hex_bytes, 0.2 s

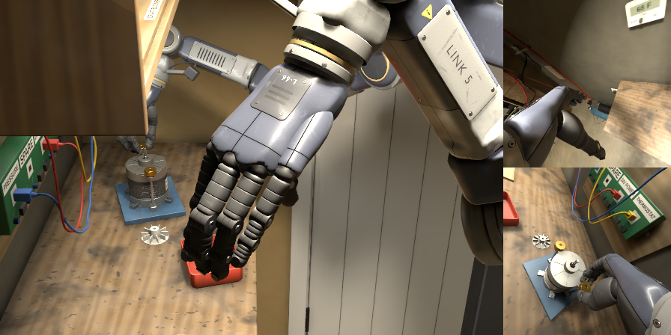R -245 703 1374, 1 100 1, -69 2 -72, 15, tips 17 30 124, 24 60 125, 5 61 125, -10 40 60, -21 40 55. L -6 325 496, -8 100 6, 66 1 75, 96, tips 15 12 123, 21 -106 124, 4 -106 125, -13 -107 122, -28 -104 102. Base. Camera 1678, 0 48 88, 100 0 0

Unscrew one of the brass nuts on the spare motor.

7F57FE7F67F37F8489FE580675283880D84A8137FF86582880F7FF80C8008008008047FD802800800800000800800800800800800800800800800800800800800800800800800
